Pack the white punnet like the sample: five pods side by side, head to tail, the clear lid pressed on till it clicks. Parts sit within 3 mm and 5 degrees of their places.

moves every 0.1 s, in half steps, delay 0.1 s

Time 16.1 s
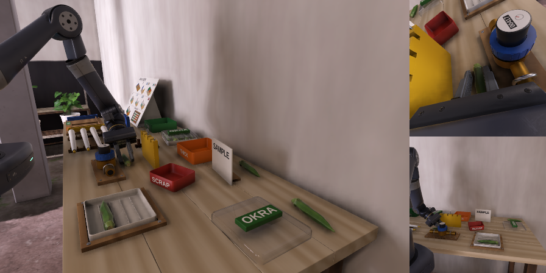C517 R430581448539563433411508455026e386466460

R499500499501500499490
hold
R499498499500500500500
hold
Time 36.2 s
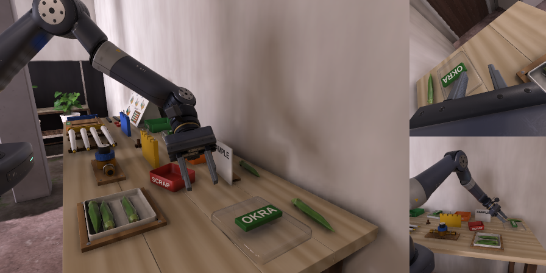C517 R502563365524563426403517483046e421477405

R558500507493510498500
R549504512494508497500
R533508515496506498500
R521508516496504498500
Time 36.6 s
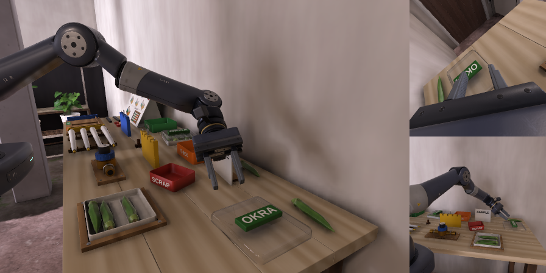C517 R514564367519559422402517489046e427493408

R509506510
hold
hold
hold
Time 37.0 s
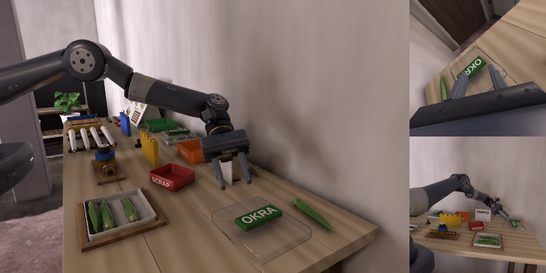C517 R516565369518558421402517490046e428497409

B500499501
R497500500500502500500 B503493505
B509481513
B515468522
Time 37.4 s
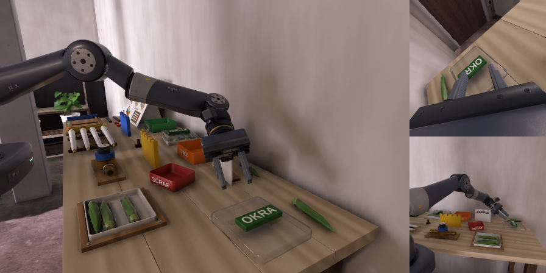C517 R518565370519558421402517489046e430498408

B521458530
B524451535
B526447539
B527447539
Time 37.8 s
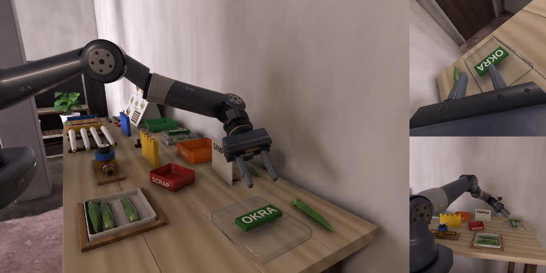C517 R536565373527558423404517479046e444498402

B525451536
B521458530
R497496500 B515469523
B509481514
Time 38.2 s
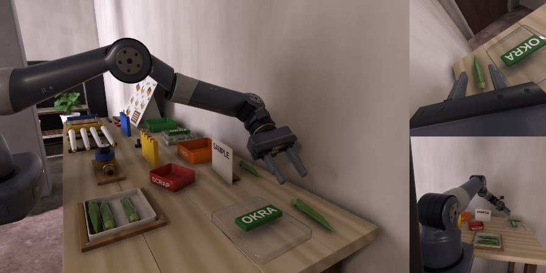C517 R552565378534558426406517470046e457498398

R496496501
hold
hold
hold
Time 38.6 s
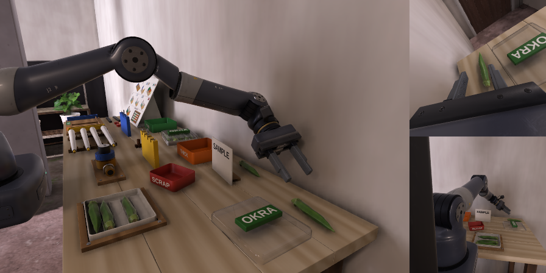C517 R553565379535558426406517469046e459497398

hold
hold
hold
R501510499498500504500
R501520499497500511500
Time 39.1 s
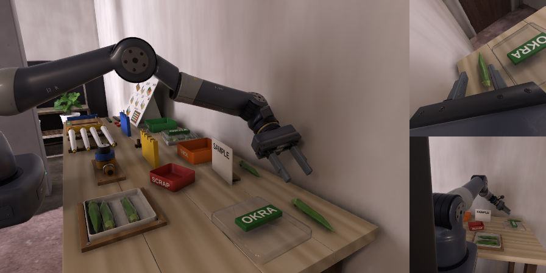C517 R553565379535558426406517469046e459499398

R501522499497498511500
R501516499497498508500
R499508499
hold
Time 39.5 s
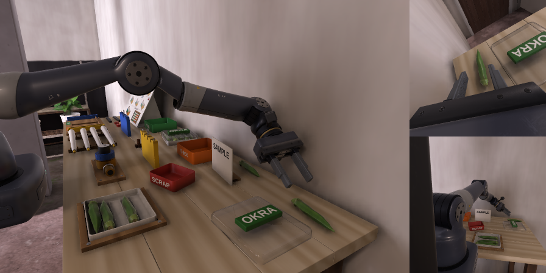C517 R554570379531559425406509468046e460506398

hold
hold
R505524487
R508548476500500500494
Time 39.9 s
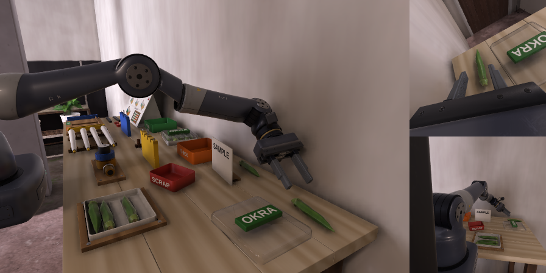C517 R554570378531558425406509468046e460508398

R505554479
R502542487
R500524494
hold
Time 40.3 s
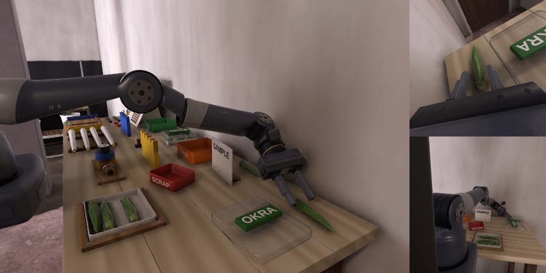C517 R555581375531559425406508468040e461517396

hold
R497498500500500500476
hold
hold
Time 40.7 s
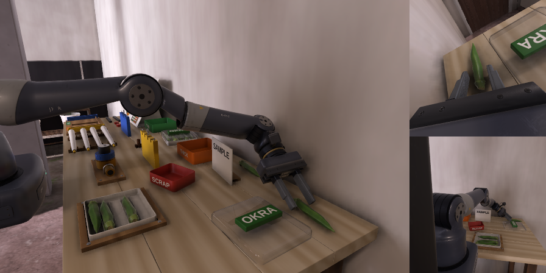C517 R555581375531558425406509468036e461517396

hold
hold
R499498499500500500497
hold
hold
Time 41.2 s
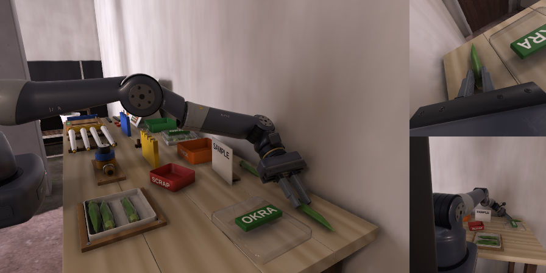C517 R556581375531558425406508468018e461517396

R496474501
R490448504
R479436506503498500500
R466442507
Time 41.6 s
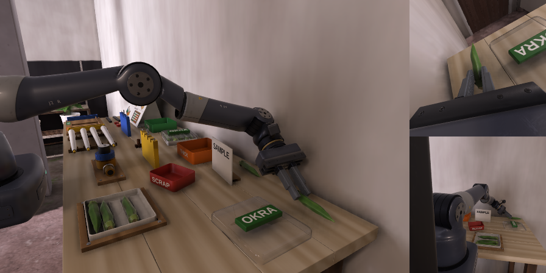C517 R554573375531559425406509468018e460505397

R454440509504496502500
R447446511504496502500
R439450507504496502500
R430460507504496502500
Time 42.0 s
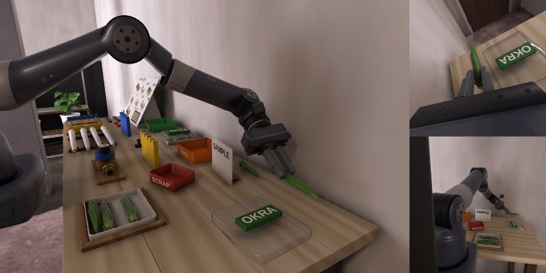C517 R542561378533561428407509465018e454482397

R422466507504496502500
R415474505503498503500
R407482502504496504500
R402490503506496503500
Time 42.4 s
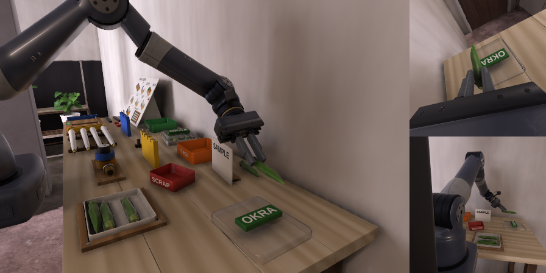C517 R524555379535564431408509462018e443463397

R399498503506496503500
R397504500506496503500
R394510500504496502500
R395516499504496502500
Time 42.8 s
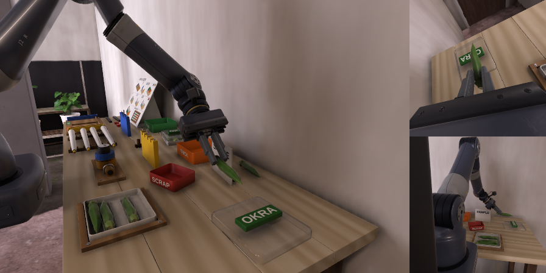C517 R502556380536567435409509459018e431451396

R395520499504496504500
R397522497504498504500
R397524497503498503500
R397524497504496502500
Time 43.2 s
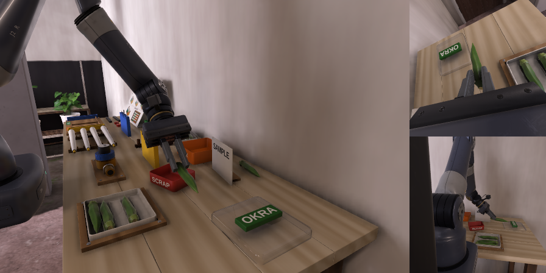C517 R479561379537569438410509457018e423445397

R398522499506496503500
R395522499504496504500
R397524497504496504500
R402522498504496502500
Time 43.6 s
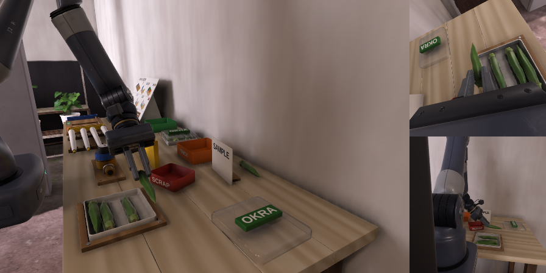C517 R457566379538572441412509454018e416442401

R425518498504498502500
R446512498
R473506498501500501500
R490502498
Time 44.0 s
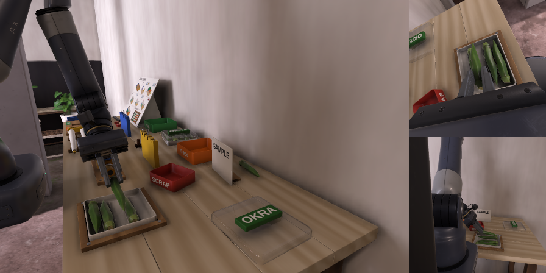C517 R445568379538573443412509453018e413442404

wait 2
R501500499
hold
R501500499
hold
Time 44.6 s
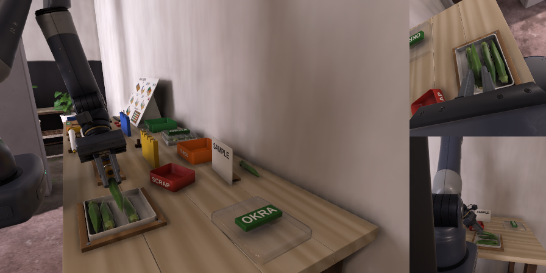C517 R444568379538573443412509453018e413442404

R501500499
hold
R500500500
hold
R502510496
R503528489499500501500
R503538489
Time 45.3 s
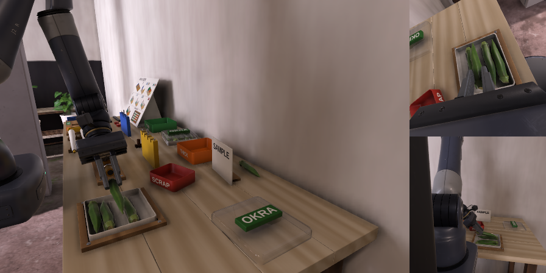C517 R445571378538573443412508453018e416444406

R502534493
R500522497
hold
R499502499500502500507
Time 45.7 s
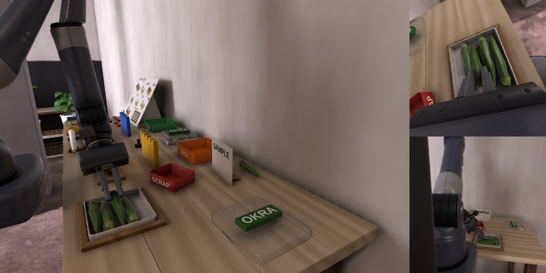C517 R445577377538573443412508453018e421449409

hold
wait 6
R499498499
hold
R499498499
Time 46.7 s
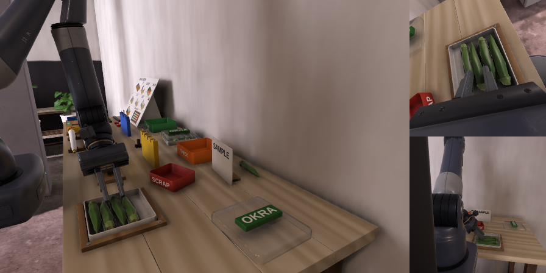C517 R445577377537573442412508453025e421449409

hold
hold
R500474500504502496500
R501450499509508489504
R501446499512518483500
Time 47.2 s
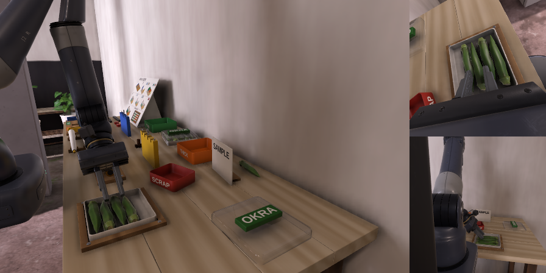C517 R445573377538573443411511455025e416444405

R506456500512524481500
R510462502512528481500
R514468503512530481500
R518474505513530482500
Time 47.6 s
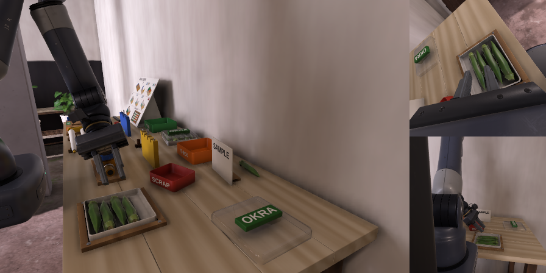C517 R447563378538573443407527474029e409438399

R520478506513530482504
R521480508513530482500
R524482508513530485500
R527482508513532485500
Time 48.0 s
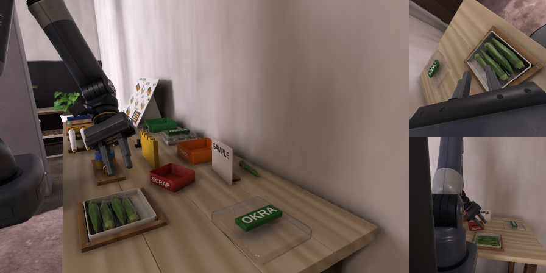C517 R450559379535574442408540495033e408436396

R528484510513532485500
R526486511513532485500
R529488511515532486500
R529488511515532486500
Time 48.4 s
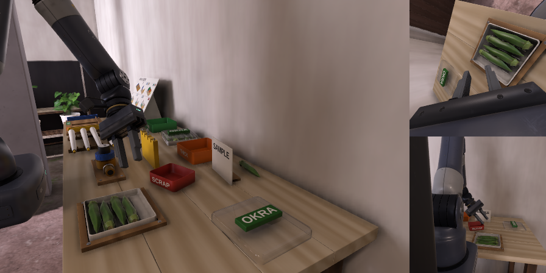C517 R457556382528576442417550525033e408436394

R529488511513532488503
R531490513513532488500
R533490513513532488500
R535490514515532489500
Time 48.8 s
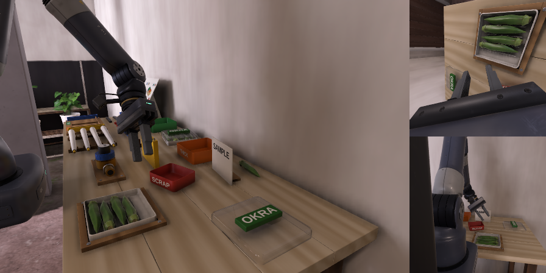C517 R464553385521580444431553549036e411437393

R535490514515532489500
R535492514515532489500
R535492514516532491500
R538492517516532491500
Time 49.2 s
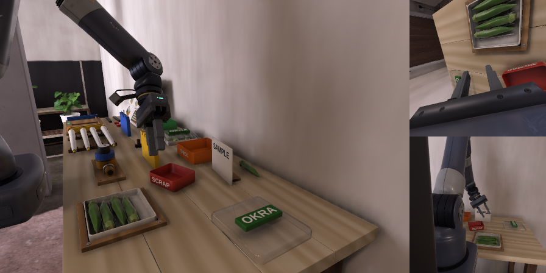C517 R472552388514584448450552570036e415438392

R539492516516534491504
R538492517517534492500
R539494519517532492500
R542494519517532492500
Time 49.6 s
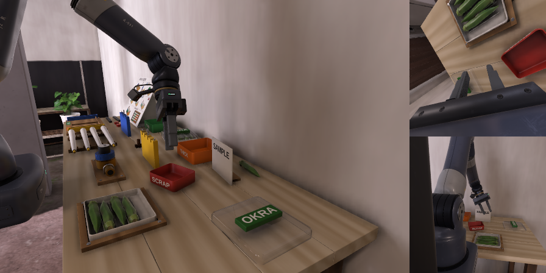C517 R479550392508589455470545584040e418440392

R542494519517532492500
R543494520519532494500
R543494520517530495500
R546494520519532496500
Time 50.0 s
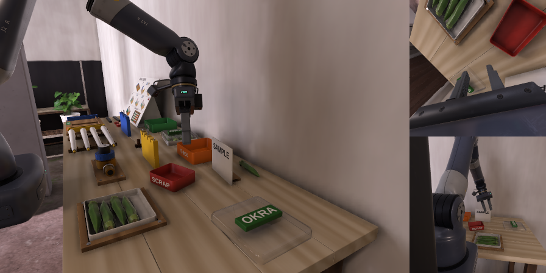C517 R490549397503594467497533594040e425444391

R547494522520532495503
R546494520520532498500
R544496522520532498500
R546498523520532498500
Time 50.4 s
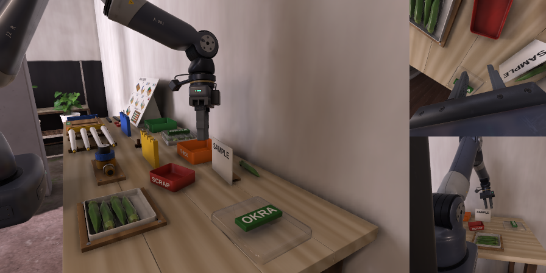C517 R500548402498598480521520596043e432449390

R546498523521530499500
R544500522523530501500
R543502523523530501500
R544502524522530504500
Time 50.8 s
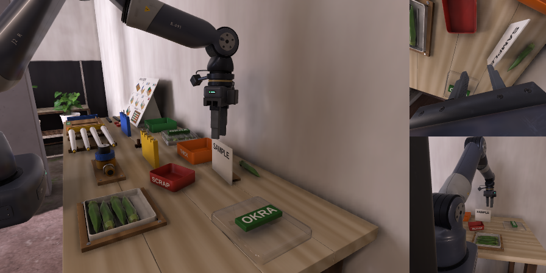C517 R510548407495600497543505590043e439456388

R543502523524528505503
R544506522525528507500
R542508521525528507500
R539512521524528508500
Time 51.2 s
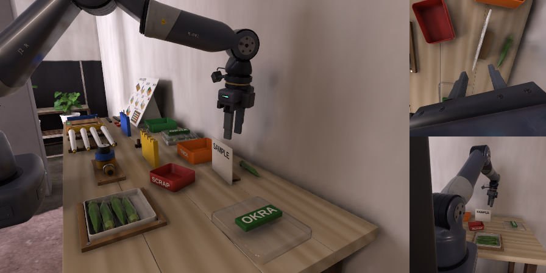C517 R519549412492599513560494580046e446463387

R537514520525526509500
R536516521525524512500
R535520520525524512500
R530526518526524514500
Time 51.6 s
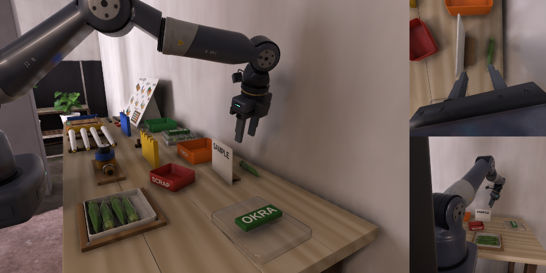C517 R529553417489593535577486562046e455478383

R526528517526522514500
R523534517526520517500
R518538516528518518500
R512546510526518519500
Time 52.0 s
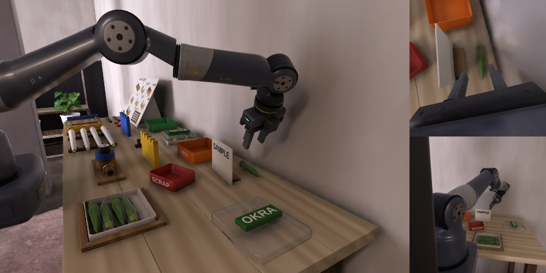C517 R535560421485582555588485546046e462495380

R507544507522516518500
R503538506519512515500
R500528503512508510500
R499514501507504505500
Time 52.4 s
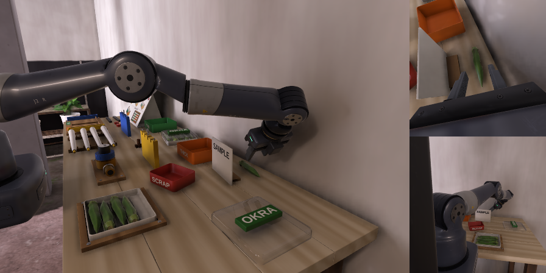C517 R537568423482572567593490535046e464508377

hold
hold
R497500500
hold
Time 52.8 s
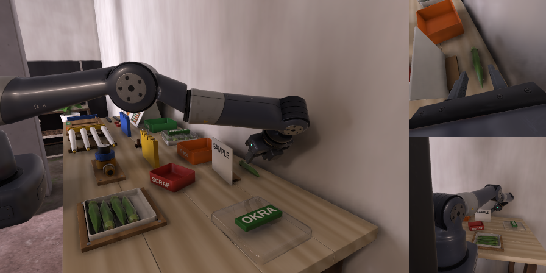C517 R537570423482569570594491533046e465511377

R494504514
R486512540
R475522564500498500500
R472528575
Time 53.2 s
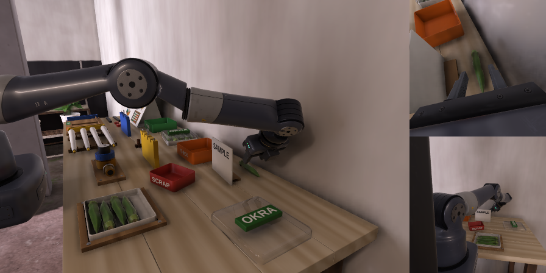C517 R535573429482569570594491533046e464509379

R475534567500500500495
R484536542
R492530518
R495514507
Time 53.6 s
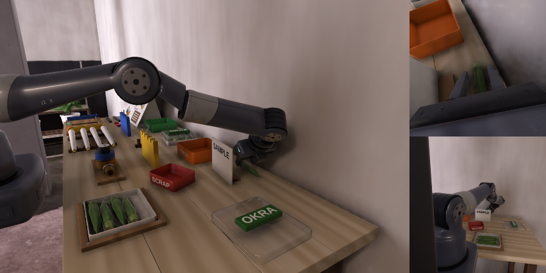C517 R530581441482569570594491533041e463509386

hold
hold
R499498499500500500475
hold
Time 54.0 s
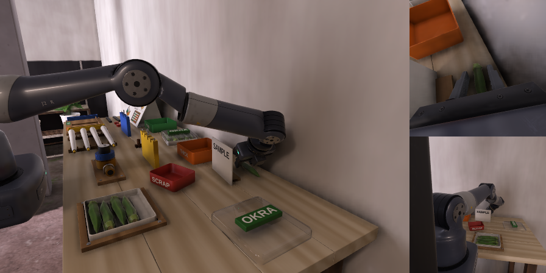C517 R530581441482569570594491533039e463509387

hold
hold
hold
hold
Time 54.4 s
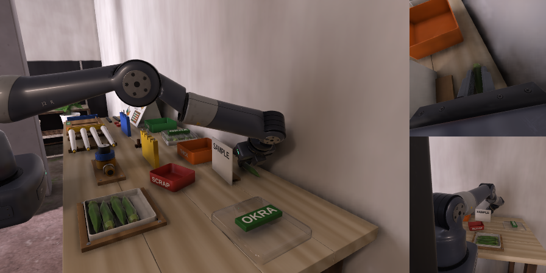C517 R530581441482569570594491533018e463510387

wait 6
R494470497
R488440492501498501500
R475418479503498500500
R462414467504496502500
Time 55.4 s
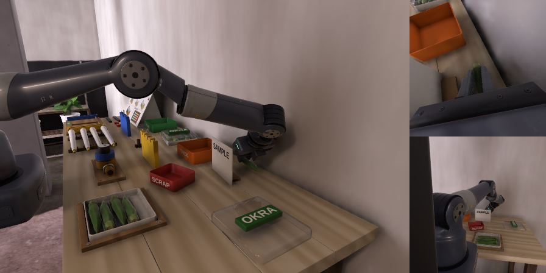C517 R529573440481569570594492534018e462498385

R451406458504494502500
R444412454504494502500
R438418448504494502500
R433432445506494503500
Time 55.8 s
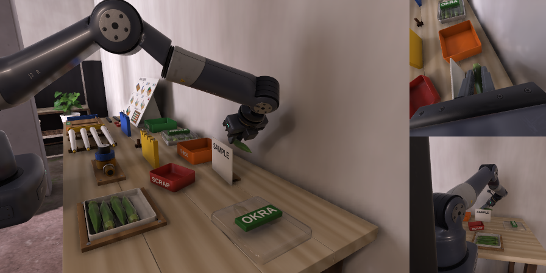C517 R518554431478566572593491537018e454475379

R426444438506494503500
R421458432506494503500
R418478429506492503500
R417496427506492503500
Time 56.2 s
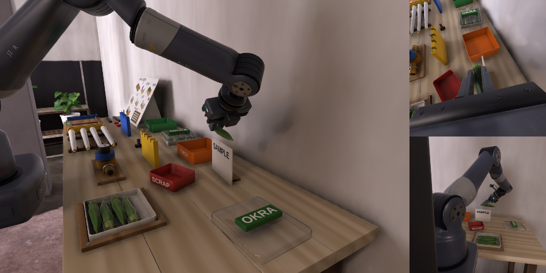C517 R502543417475563574591491539018e445460371

R417514427504494504500
R418528429504494504500
R421540432504494504500
R422550433506494503500
